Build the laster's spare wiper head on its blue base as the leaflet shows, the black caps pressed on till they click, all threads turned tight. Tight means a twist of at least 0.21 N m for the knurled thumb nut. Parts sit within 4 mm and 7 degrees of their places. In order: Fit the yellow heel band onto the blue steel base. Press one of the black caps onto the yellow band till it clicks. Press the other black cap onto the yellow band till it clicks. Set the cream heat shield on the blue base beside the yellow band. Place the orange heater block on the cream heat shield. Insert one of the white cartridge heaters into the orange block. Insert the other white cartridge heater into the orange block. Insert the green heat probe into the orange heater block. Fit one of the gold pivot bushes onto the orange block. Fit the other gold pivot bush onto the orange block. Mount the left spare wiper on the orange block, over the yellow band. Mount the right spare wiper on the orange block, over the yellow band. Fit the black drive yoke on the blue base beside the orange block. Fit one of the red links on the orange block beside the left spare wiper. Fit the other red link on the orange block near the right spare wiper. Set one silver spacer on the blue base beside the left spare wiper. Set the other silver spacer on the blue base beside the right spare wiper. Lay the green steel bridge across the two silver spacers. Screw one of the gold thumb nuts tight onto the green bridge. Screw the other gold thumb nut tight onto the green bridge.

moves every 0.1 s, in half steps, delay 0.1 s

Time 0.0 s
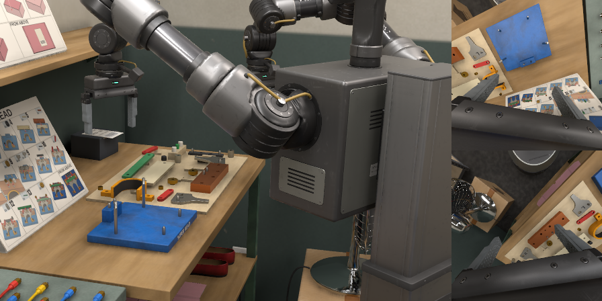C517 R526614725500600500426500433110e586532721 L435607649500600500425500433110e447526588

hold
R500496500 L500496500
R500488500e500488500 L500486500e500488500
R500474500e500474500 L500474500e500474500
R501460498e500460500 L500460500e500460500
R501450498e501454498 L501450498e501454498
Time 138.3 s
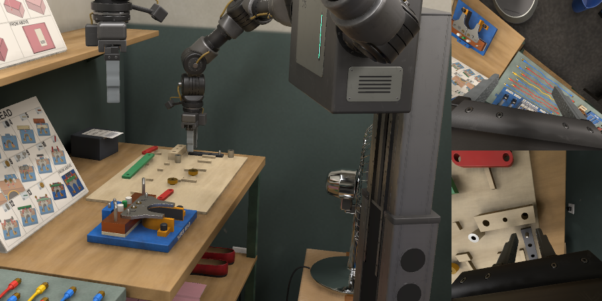C517 R477663800500600500519500598038e518547791 L452566552500600500517500401110e510485529

hold
R502504501
hold
R502500501500500500463
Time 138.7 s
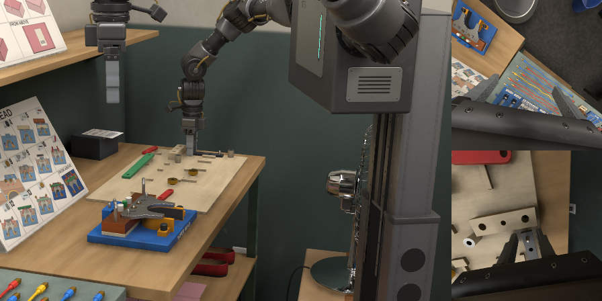C517 R477665800500600500520500598038e516548790 L452566552500600500517500401110e510485529

hold
hold
hold
hold
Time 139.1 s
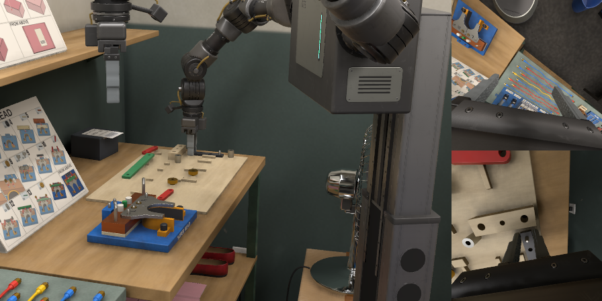C517 R477666800500600500520500598022e516548790 L452566552500600500517500401110e510485529

hold
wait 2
R499476497500498500500
R498454489500494500500
R488440459500488500500
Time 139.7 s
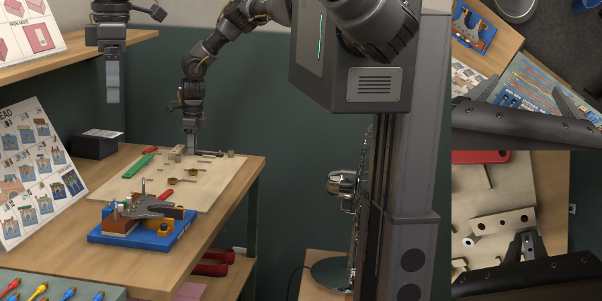C517 R477665800500600500520500598021e517547790 L452566552500600500517500401110e510485529

R480442423500484500500
R471458393500478500500
R465474376498472499500
R464488368498470499500
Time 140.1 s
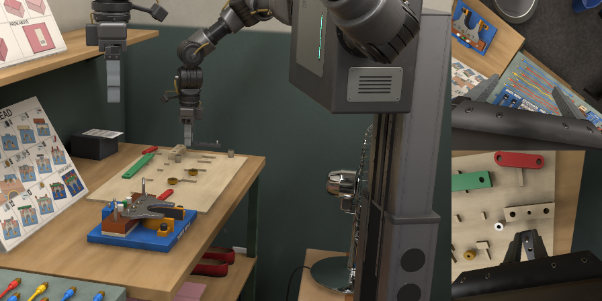C517 R474654787499600500509500600021e519543792 L452566552500600500517500401110e510485529

R464490368498468499500
R465490366500466500500e426504460
R465488366500464500500e419498453
R466488367500464500500
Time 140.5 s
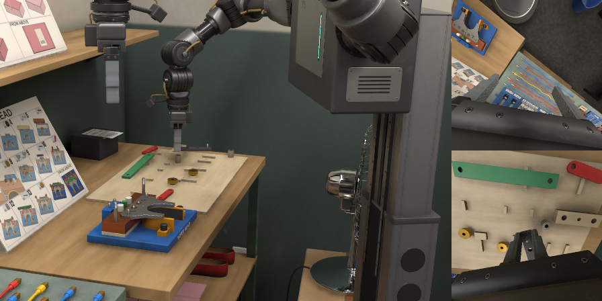C517 R466652761499600500487500599021e508544786 L452566552500600500517500401110e510484529

R465488369499462497500
R465488369499462497500
R464488368498460499500
R465488369500460500500
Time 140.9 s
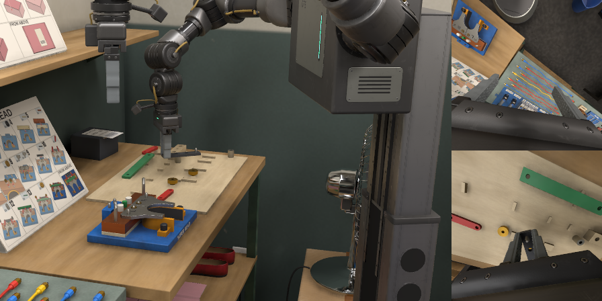C517 R459650735500600500462500593021e491544774 L452566552500600500517500401110e510485529

R464488368500460500500e417498399
R465488366500460500500e421494393
R465488369500462500500
R465488369500462500500
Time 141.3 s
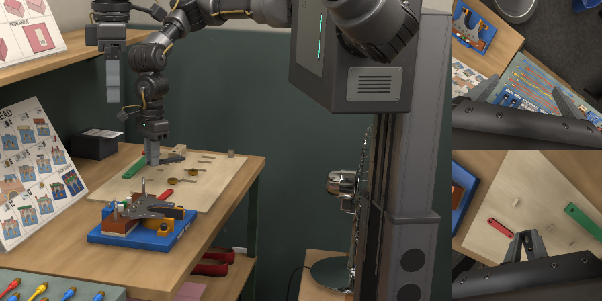C517 R452648709500600500438500579021e474545755 L452566552500600500517500401110e510484529

R464488368500462500500
R465488369500462500500
R467488370500464500500
R466488367500464500500
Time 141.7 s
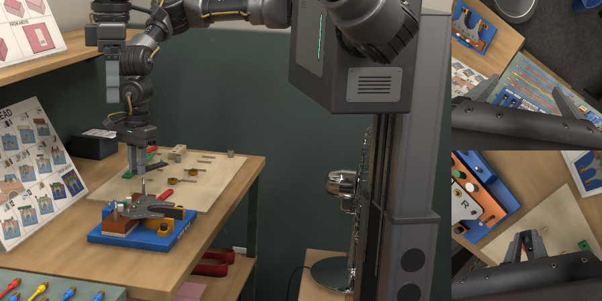C517 R445646683500600500420500560021e464545732 L452566552500600500517500401110e510485529

R465488369500466500500
R464488368499468502500
R465490369499472502500
R469498381499476502500
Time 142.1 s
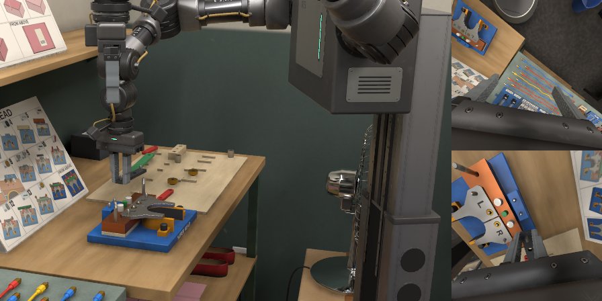C517 R438644657501600500408501540021e459545706 L452566552500600500517500401110e510485529

R475508398500480500500
R483524434500486500500
R492532469501492503500
R496524495501496503500
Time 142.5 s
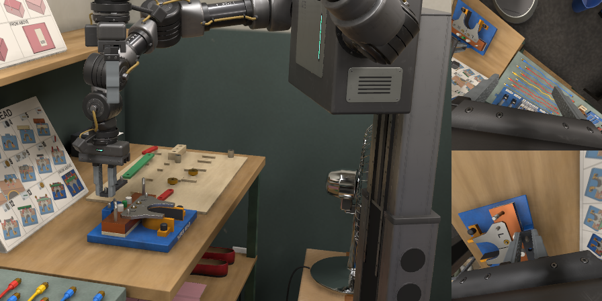C517 R432645637501600500403501526021e462547682 L452566551500600500517500401110e510485529

R499510502
hold
hold
hold
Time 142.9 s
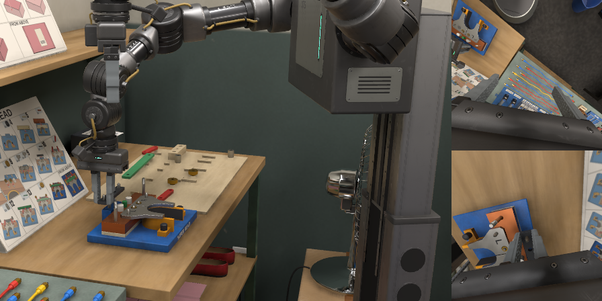C517 R432648636500600500403500524021e463549680 L452566552500600500517500401110e510485529

R502502501
R501506503503498499500
R501510503
R499510502503498499500
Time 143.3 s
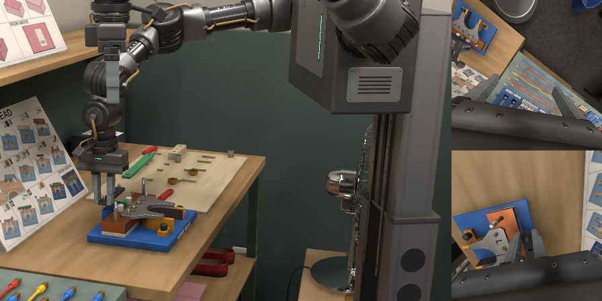C517 R432649636500600500403500524021e463550680 L452566551500600500517500401110e510485529

R500510500503498499500
R502512501
R502512501
R502512501
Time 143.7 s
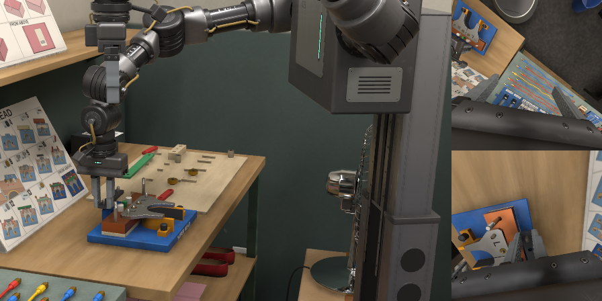C517 R432651636500600502403500523021e464552678 L452566552500600500517500401110e510485529

R500510500
R499510502
R500508500
R500504500
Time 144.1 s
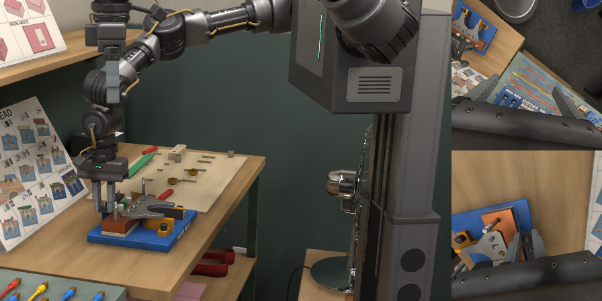C517 R432654636501600502403500523021e464553677 L452566552500600500517500401110e510485529

hold
hold
R500502500500500500511
hold
hold
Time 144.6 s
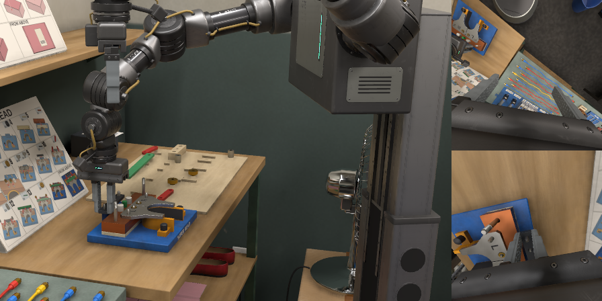C517 R432654636500600502403500523021e465554677 L452566552500600500517500401110e510485529

hold
hold
hold
R500474500
R502448504
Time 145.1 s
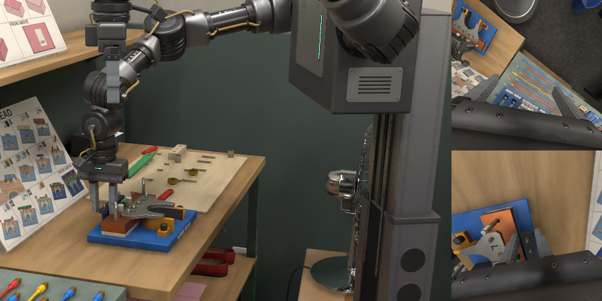C517 R432654636500600502403500523032e465554677 L452566552500600500517500401110e510485529

R511420524500502500500
R526416548e476426582
R541432581498504499500
R555462604498504499503
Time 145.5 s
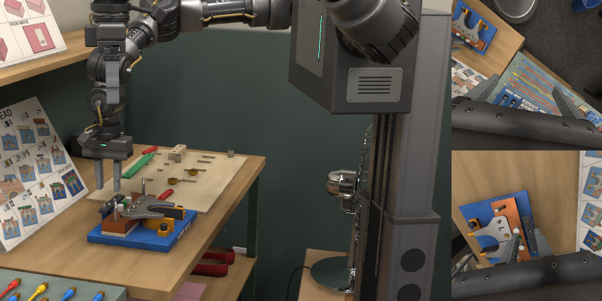C517 R435640642500600502403499524032e461543686 L452566551500600500517500401110e510485529

R563488616498504499500
R564504619500504500500
R565514617500506500500
R564518615499506497500
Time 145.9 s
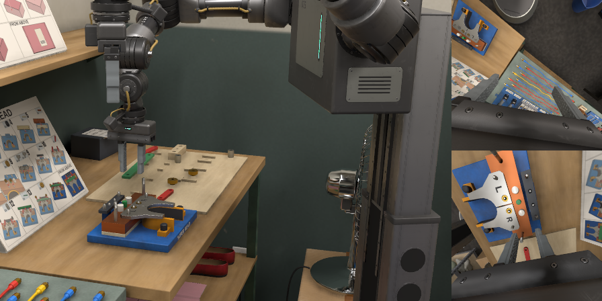C517 R447637664499600501404499526035e459538712 L452566552500600500517500401110e510485529

R562532611499504497500
R557550603498504499500
R545574578500504500500
R530588553e519556533
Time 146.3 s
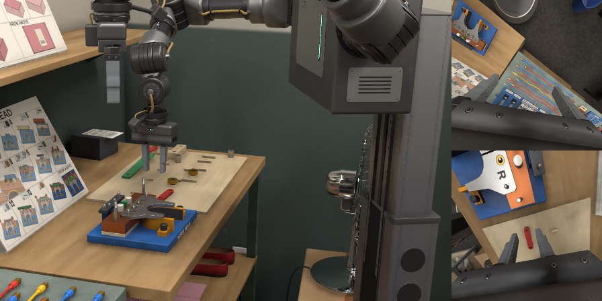C517 R459645685500600500404500530035e464542734 L452566552500600500517500401110e510485529

R514582526e510552506
R505560510500502500500e506536499
R502532501
hold
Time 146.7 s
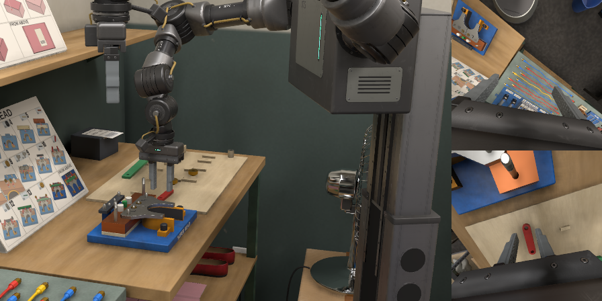C517 R462659690500600500405500531035e467552738 L452566552500600500517500401110e510485529

hold
hold
hold
hold
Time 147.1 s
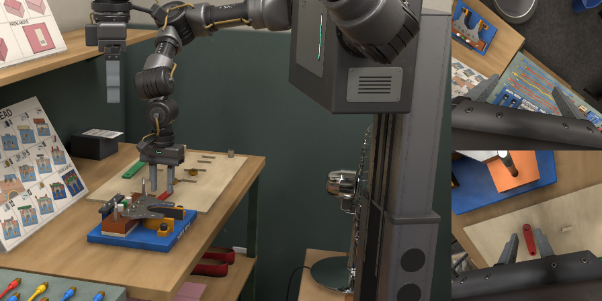C517 R462660690500600500405500531035e467553738 L452566552500600500517500401110e510485529

hold
R498500499
hold
hold
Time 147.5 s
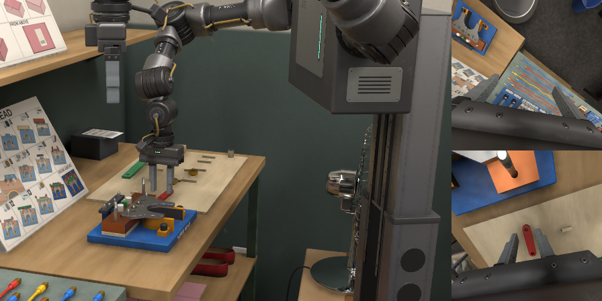C517 R461660690500600500405500531035e467553738 L452566552500600500517500401110e510485529

hold
R500512500
R502526501
R502530501
R502522501
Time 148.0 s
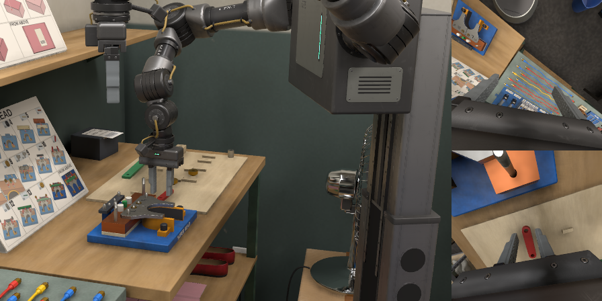C517 R461662690500600500405500531035e467555738 L452566552500600500517500401110e510485529

R500512500
hold
hold
R500500500500500500465
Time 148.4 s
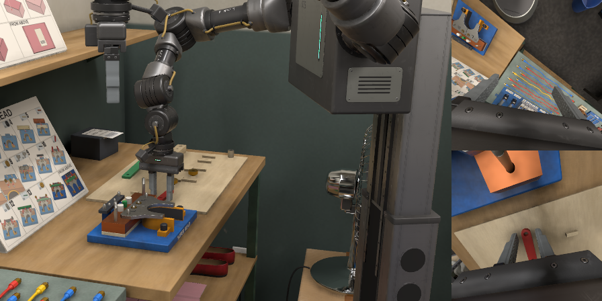C517 R461666690500600500405500531035e468557737 L452566552500600500517500401110e510485529

hold
hold
hold
hold
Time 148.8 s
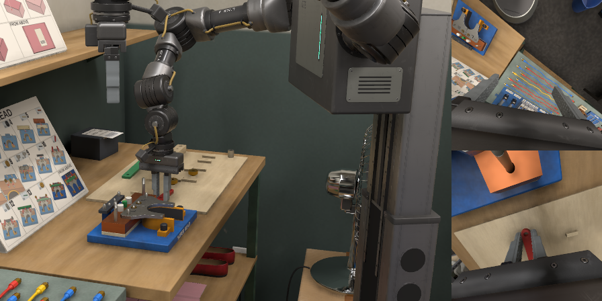C517 R461666690500600500405500531018e468557737 L452566552500600500517500401110e510485529

hold
R500478500500504500500
R499456497500512500500
R494426487500526500500
R487410475500542500500
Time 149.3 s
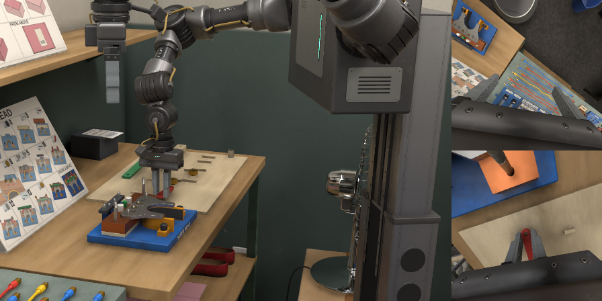C517 R461662690500600500406500534018e467554738 L452566552500600500517500401110e510485529

R474402452500558500500
R465410432501568498500
R458428416501574498500
R454448409501576498500e474474415
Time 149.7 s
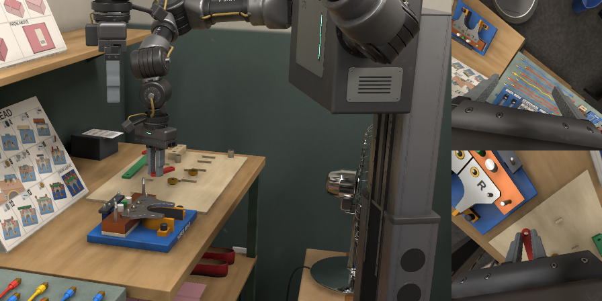C517 R457644682500600499424500565018e464545734 L452566552500600500517500401110e510485529

R452464405500576500500
R450472404502576501500
R452478405502576501500
R452482400500576500500e492486393
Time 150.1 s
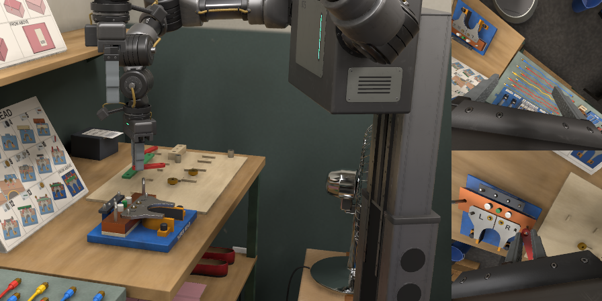C517 R447636663500600500467500594018e460542717 L452566552500600500517500401110e510485529

R450494397499574502500e498490385
R448506396499572502500e505500377
R460538418500562500500e513528394
R471560446500550500500e517546421
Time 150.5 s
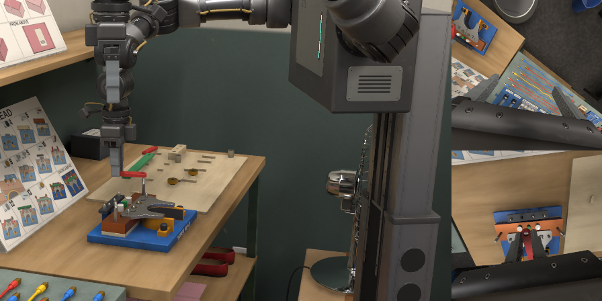C517 R438634643500600500518500598018e459541694 L452566552500600500517500401110e510484529

R485566476502532501500e517550451
R493550493499518502500e510538478
R500528500499508502500
hold
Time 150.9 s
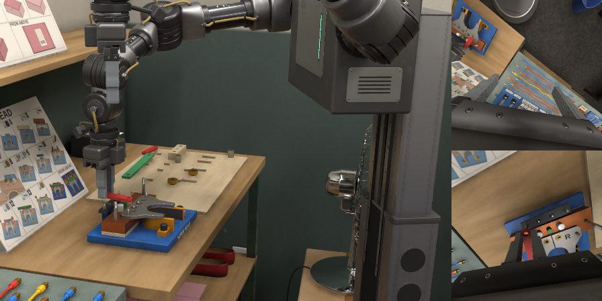C517 R433645636501600500542500591018e462549682 L452566551500600500517500401110e510484529

R502502501
hold
hold
hold
